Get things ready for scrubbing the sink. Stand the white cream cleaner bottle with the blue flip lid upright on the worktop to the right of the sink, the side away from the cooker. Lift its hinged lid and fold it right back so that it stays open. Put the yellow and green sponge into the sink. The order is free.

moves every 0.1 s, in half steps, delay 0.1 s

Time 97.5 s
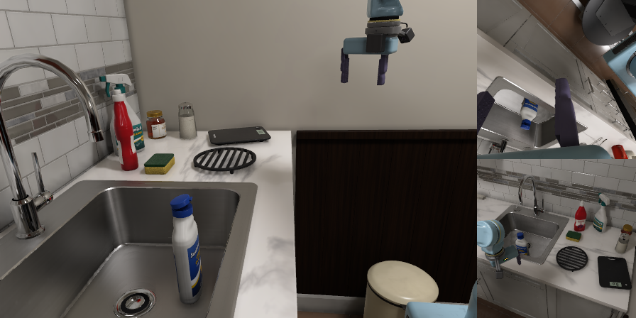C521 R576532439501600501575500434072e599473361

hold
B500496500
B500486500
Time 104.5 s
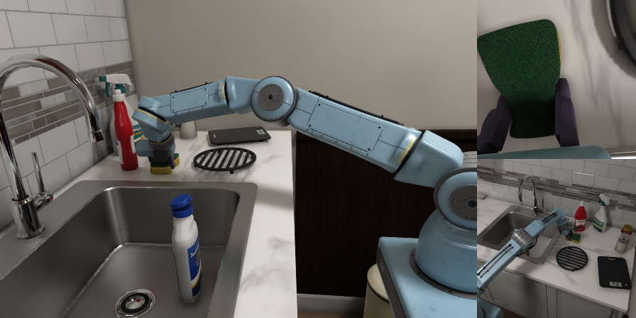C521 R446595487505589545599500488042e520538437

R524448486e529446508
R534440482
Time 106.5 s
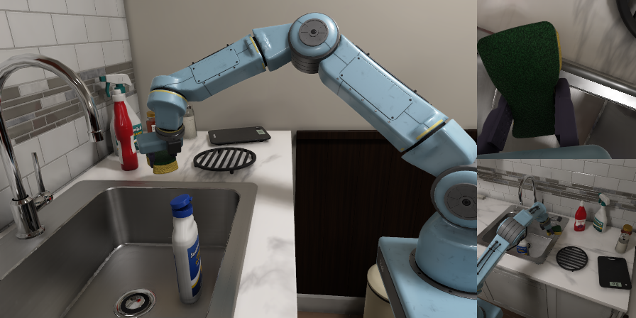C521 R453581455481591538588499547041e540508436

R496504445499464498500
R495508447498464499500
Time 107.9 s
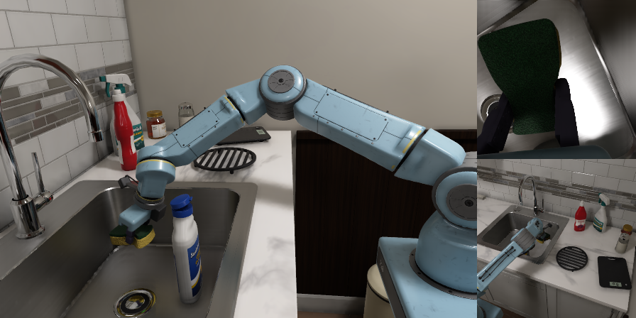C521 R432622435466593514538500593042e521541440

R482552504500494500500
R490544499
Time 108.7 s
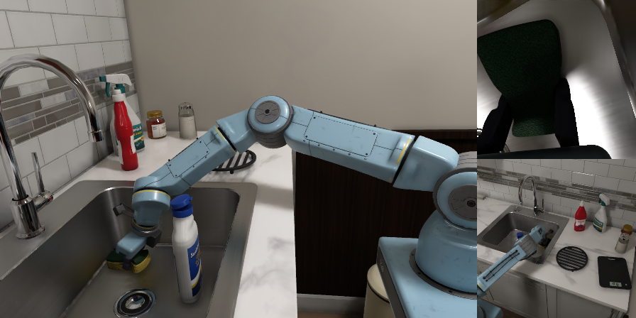C521 R429637436465593513534500594041e517551439

R500500500500500500530
hold
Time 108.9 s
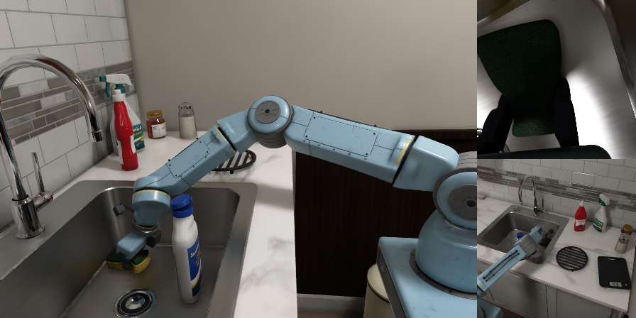C521 R429637436465593513534500594049e517551440

hold
hold
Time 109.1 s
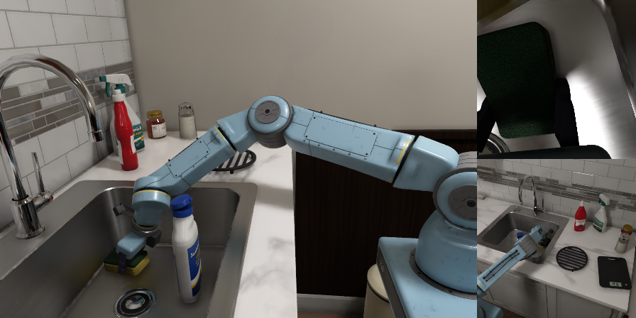C521 R429637436465593513534500594070e517551440

hold
hold
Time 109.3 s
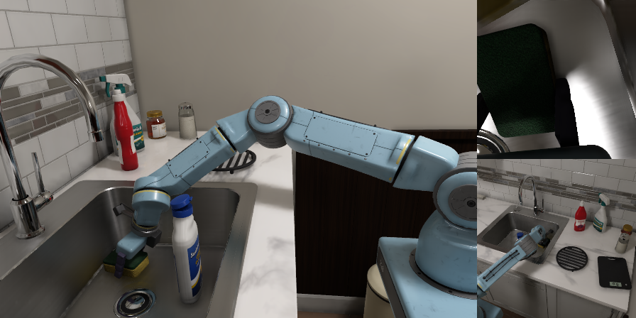C521 R429637436465593513534500594072e517551440

R501492502
R501482504e508492508
R503460505e512478509
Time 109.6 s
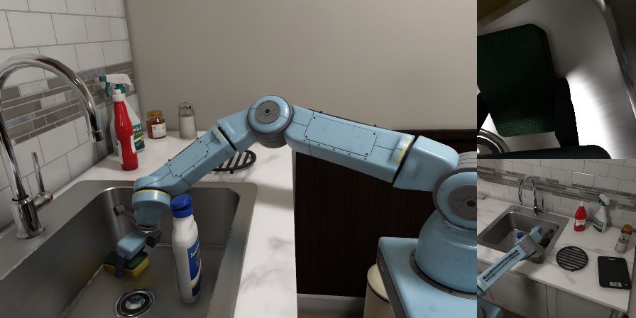C521 R429635436465593513534500594072e518550440

R503436503e515462506
R507412498499498502500
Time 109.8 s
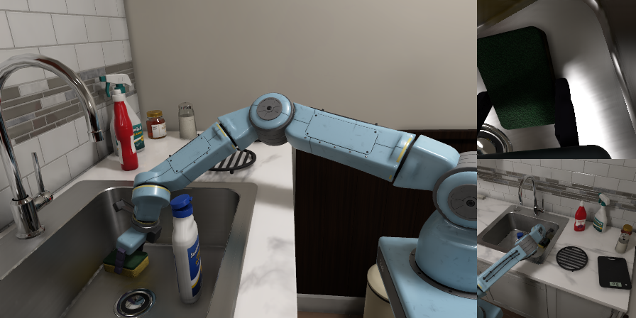C521 R429630437465593513534500594072e520546441

R512400495501496504500
R516392494501496504500
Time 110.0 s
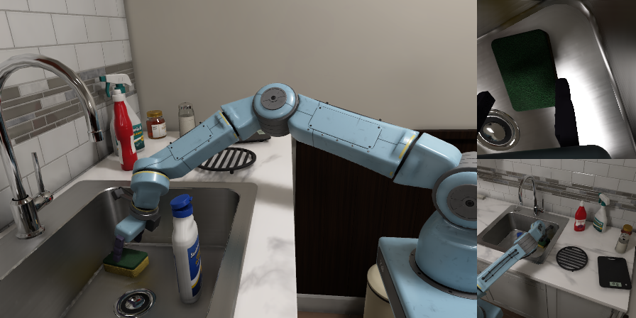C521 R430620436464592512533500594072e523538441

R516390494501496504500
R516392494501494502500e537436502
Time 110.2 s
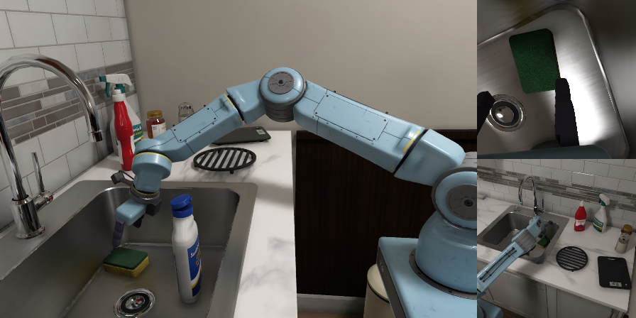C521 R432608436462592512532500595072e527530441

R516390494501494502500e537440500
R519390493501496504500e538440496
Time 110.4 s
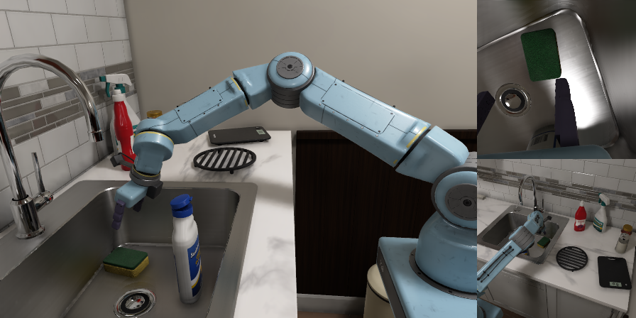C521 R433596435461591512529500596072e531523441

R522392489501496504500
R532400482501494504492
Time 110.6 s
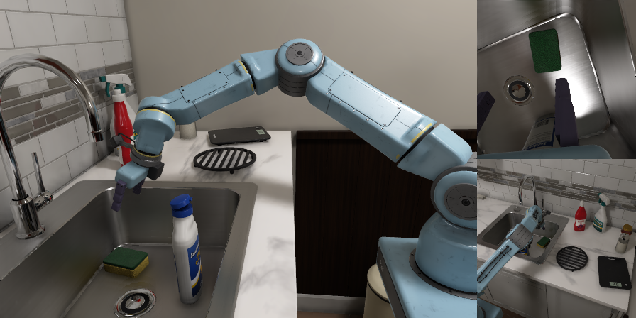C521 R435584434459590512528500596072e536516440

R550414468501492504500
R566442453501492504500
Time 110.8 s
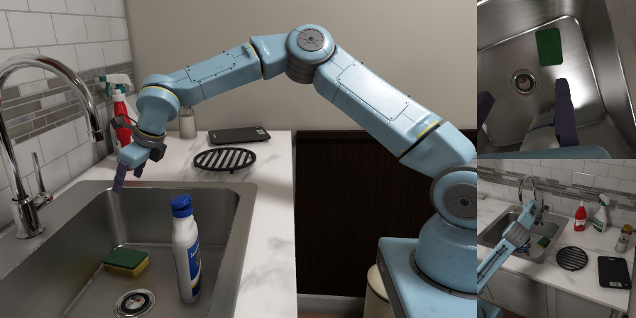C521 R439574432457589511526500597067e542509439

R579474443502494507500e566436493
R581500439501494504500
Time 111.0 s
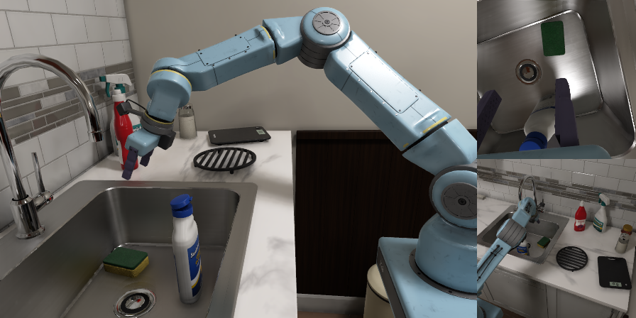C521 R447568426454588510523500597064e549502439

R581512439501494504500
R568516448501496504500
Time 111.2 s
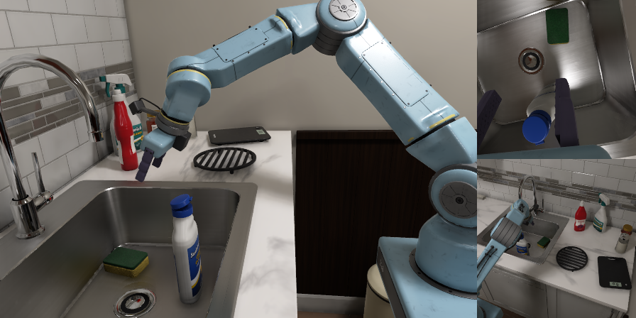C521 R456569419452587510520500598064e555496437

R549514463
R526510480500498500500
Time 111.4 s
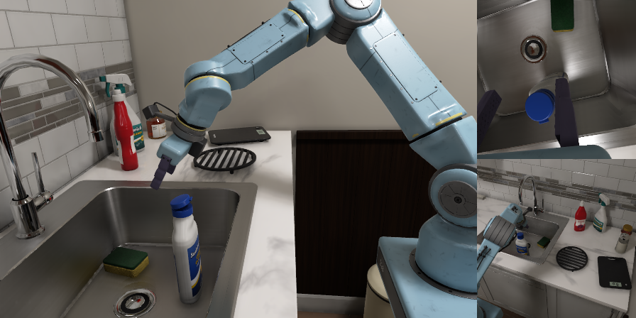C521 R463571414451586510519500598064e558492434

hold
hold
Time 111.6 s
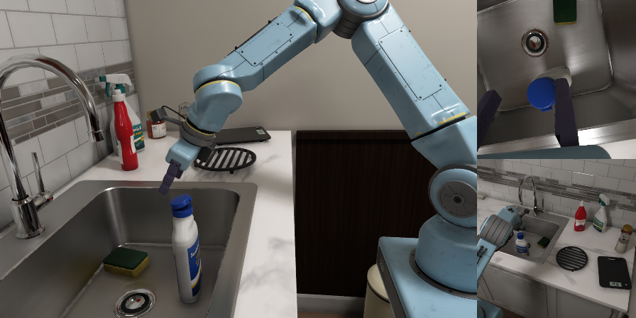C521 R465571412451587509518500598064e559492433

hold
hold
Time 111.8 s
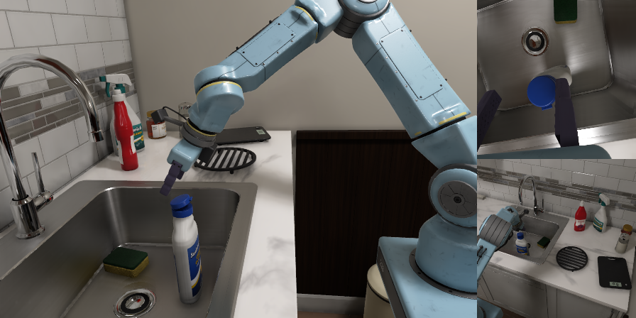C521 R465571412451587509518500598064e559492434

R504514501500494500496
R507532504500490500500
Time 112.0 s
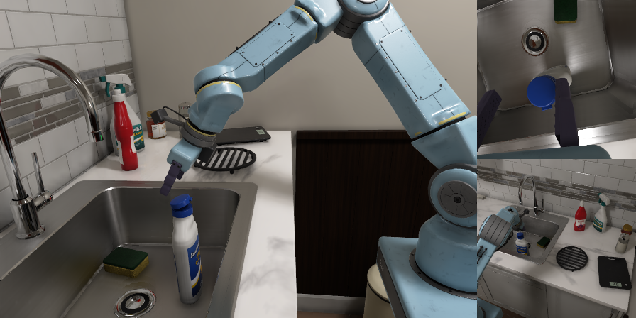C521 R465572412451587509518500598063e559492434

R505544505500490500500
R502546501500492500500
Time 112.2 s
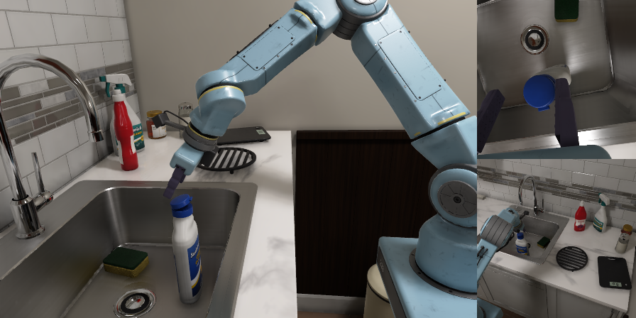C521 R466576413450587507514500599060e558494436

R501542496e482520512
R501538496500498500500e483518510
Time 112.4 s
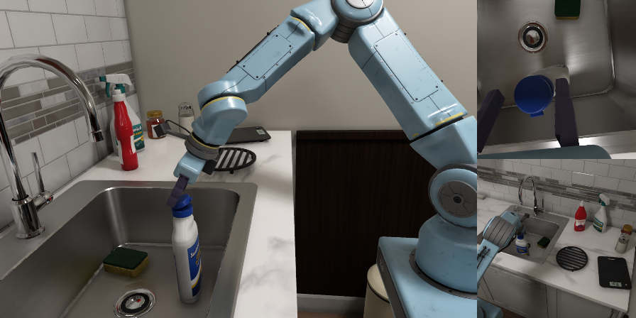C521 R466581412450587506511500599060e556496437

R500530494e485512502
R498518491e489506495
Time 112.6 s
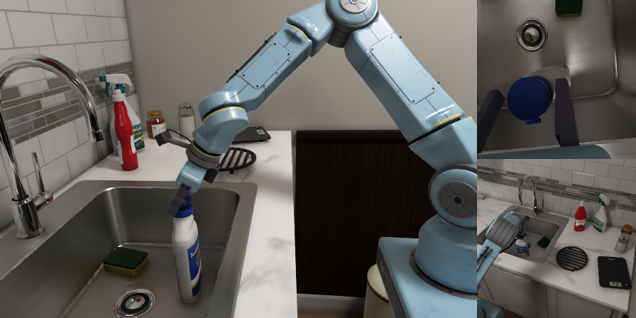C521 R466585412450587505511500599059e554497437

R500508494e495502497
Re498500499
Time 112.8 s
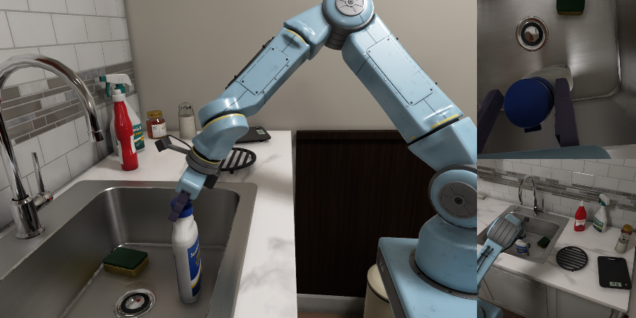C521 R466586411450587505511500599060e553498437

hold
R500500500500500500460
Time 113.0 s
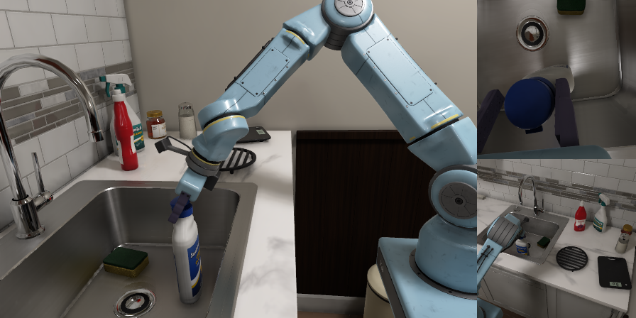C521 R466586411450587505511500599060e553497437

R500500500500500500460
R500500500500500500460
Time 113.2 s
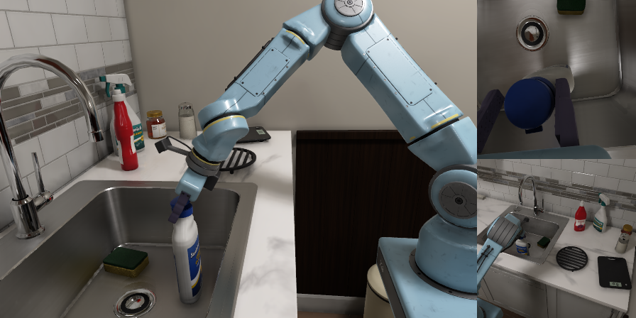C521 R466586411450587505511500599053e553497437

R500500500500500500460
R500500500500500500490
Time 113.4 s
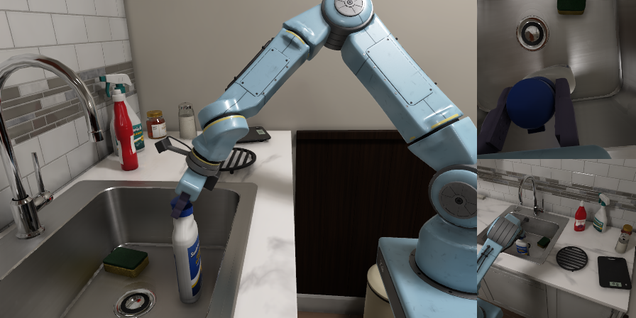C521 R466586411450587505511500599042e553497437

R500500500500500500490
R500498500500500500490
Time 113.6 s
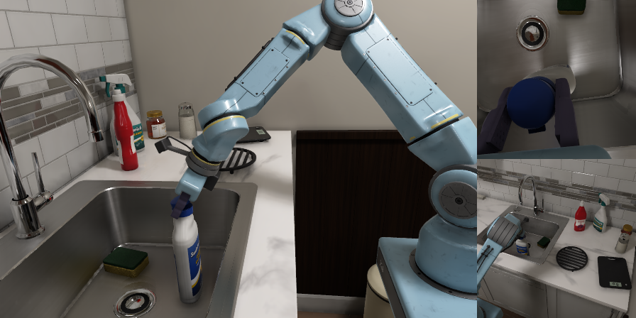C521 R466587411450587505511500599042e553497437

R500482500
R500462500
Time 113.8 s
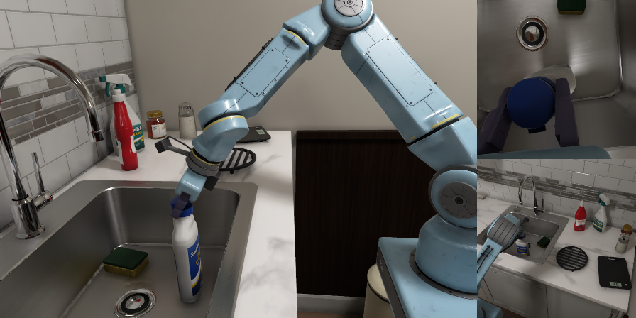C521 R466586411450587505511500599042e554497437

R501432498
R502410499
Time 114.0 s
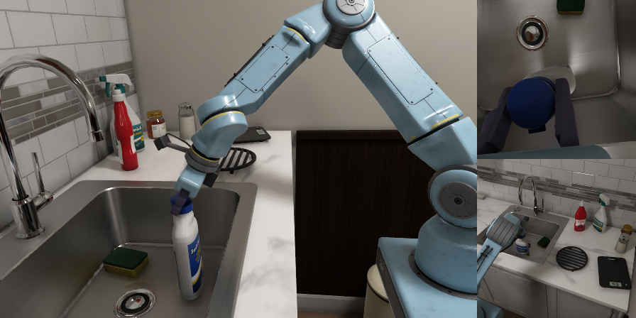C521 R466582411451587506511500599042e557495436

R502396499
R500390500e538478496
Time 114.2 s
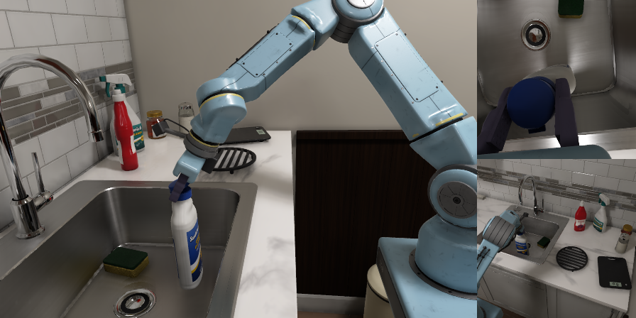C521 R467572411451587506511500599042e561492435

R498388499499500502500e534482497
R498388499e532480490
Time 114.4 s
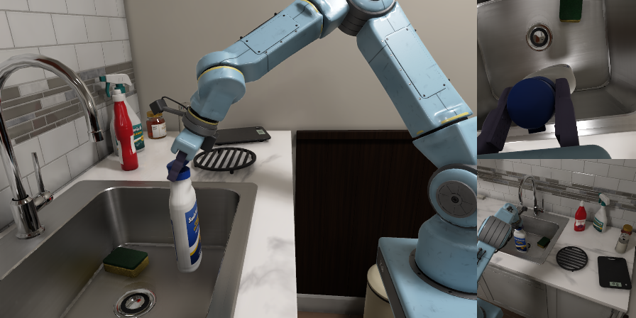C521 R466560411451587506511499599042e565490435

R501394498e527480484
R501402498e521482485
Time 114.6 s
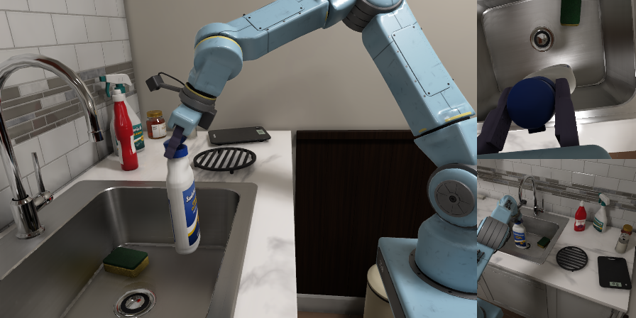C521 R466549411451587506510499599042e568488433

R500426500e514486487
R498450499e509492490
